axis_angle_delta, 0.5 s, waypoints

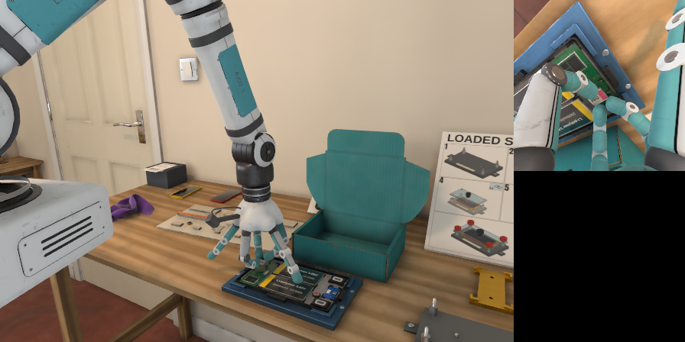R 466 -211 32, 0 -2 -100, 98 -22 0, 17, tips 0 -16 133, 106 -35 135, 10 13 132, -9 14 132, -106 -35 135. Base. Camera -210 -449 442, 91 32 -27, 32 -95 -4

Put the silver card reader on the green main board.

position: 0.0 0.2 -1.2; rotation: 0.07 0.00 -1.00 0.2; gripper: 1.5; thumb: 0.0 0.1 -0.1; index: 0.3 0.0 -0.2; middle: -0.1 0.0 -0.1; ring: 0.0 -0.1 0.0; little: 0.0 0.0 0.0
base: 0.0 0.0 0.0
